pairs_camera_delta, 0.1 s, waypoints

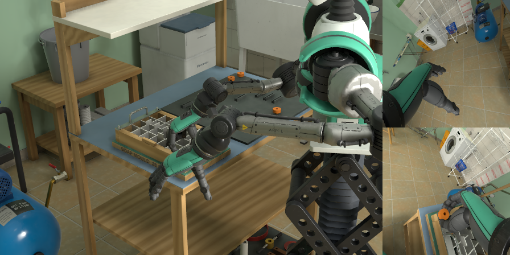R -25 73 1873, 4 88 47, -100 6 -4, 22, tips 13 26 124, 24 64 125, 6 63 125, -10 40 60, -21 40 55. L -21 147 1361, 3 88 47, 98 8 -20, 96, tips 15 12 123, 21 -106 124, 4 -106 125, -13 -107 122, -28 -104 102. Base. Camera 1833, -3 -88 -47

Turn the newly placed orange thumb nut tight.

R: position x=-1 y=+0 z=-1 rotation rx=+0.9 ry=+16.5 rz=+9.0 grip=-14 thumb thumb_x=+3 thumb_y=+11 thumb_z=-2 index index_x=-1 index_y=-6 index_z=-2 middle middle_x=+0 middle_y=-4 middle_z=-2 ring ring_x=+0 ring_y=+0 ring_z=-2 little little_x=+0 little_y=+0 little_z=-1 | L: position x=-1 y=+0 z=+1 rotation rx=-0.1 ry=+0.1 rz=-0.2 | base forward=+0 left=+0 turn_left=+0.1
